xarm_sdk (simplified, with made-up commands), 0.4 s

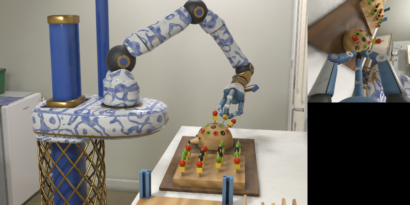R 452 47 109, -22 -81 -55, -84 -13 53, 10, tips 0 -14 146, 12 6 146, -11 6 146. Base. Camera 558 -1656 503, -22 96 -20, 98 22 -1
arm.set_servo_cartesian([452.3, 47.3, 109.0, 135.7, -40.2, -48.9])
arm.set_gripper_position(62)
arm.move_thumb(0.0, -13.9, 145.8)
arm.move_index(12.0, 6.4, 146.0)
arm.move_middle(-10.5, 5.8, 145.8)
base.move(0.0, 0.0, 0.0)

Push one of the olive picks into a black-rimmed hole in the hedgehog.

arm.set_servo_cartesian([450.1, 39.4, 102.7, 136.0, -39.8, -49.6])
arm.set_gripper_position(0)
arm.move_thumb(0.0, -10.0, 144.1)
arm.move_index(8.9, 3.2, 144.0)
arm.move_middle(-9.1, 4.4, 144.9)
base.move(-0.1, -0.2, 0.0)
